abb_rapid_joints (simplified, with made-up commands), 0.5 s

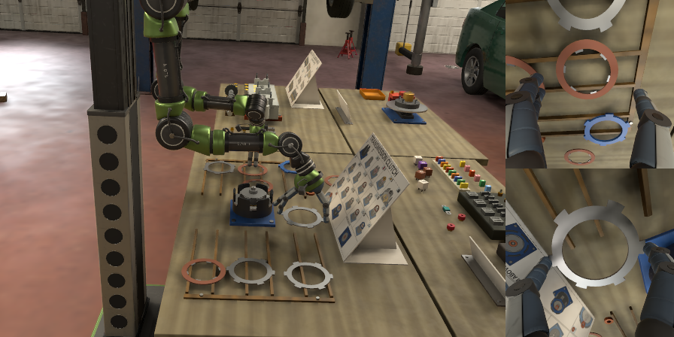R joints 0 -2 93 -15 -53 -156, 517 -240 893, 0 -1 -100, -95 32 -1, 126, tips 0 -66 146, 12 80 142, -12 104 128. L joints -12 -15 105 -40 -92 -88, 367 236 891, 0 0 -100, 15 99 0, 126, tips 0 75 145, 12 -74 147, -12 -74 146. Torso joints 781. Base. Camera 293 -1649 1650, 3 92 -40, 100 -1 5
T_ROB_R: MoveAbsJ [-0.3,-2.0,93.1,-15.3,-53.3,-156.3], v10, fine, tool0;
T_ROB_R: g_MoveTo 126.1;
T_ROB_R: Set_thumb [0.0,-65.6,146.3];
T_ROB_R: Set_index [11.5,80.4,142.1];
T_ROB_R: Set_middle [-11.5,103.5,128.3];
T_ROB_L: MoveAbsJ [-11.8,-15.1,105.4,-40.1,-92.3,-88.1], v10, fine, tool0;
T_ROB_L: g_MoveTo 126.1;
T_ROB_L: Set_thumb [0.0,75.5,145.1];
T_ROB_L: Set_index [11.5,-73.9,146.6];
T_ROB_L: Set_middle [-11.5,-74.4,146.3];
Set_torso [780.8];
Set_base [0.0,0.0,0.0];

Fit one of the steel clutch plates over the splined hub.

T_ROB_R: MoveAbsJ [-0.3,-2.0,93.2,-15.3,-53.4,-156.3], v10, fine, tool0;
T_ROB_R: Set_thumb [0.0,-55.0,148.7];
T_ROB_R: Set_index [11.5,65.8,147.4];
T_ROB_R: Set_middle [-11.5,103.8,128.0];
T_ROB_L: Set_thumb [0.0,75.4,145.1];
T_ROB_L: Set_index [11.5,-73.8,146.7];
T_ROB_L: Set_middle [-11.5,-74.4,146.4];
Set_base [0.0,-0.2,0.0];
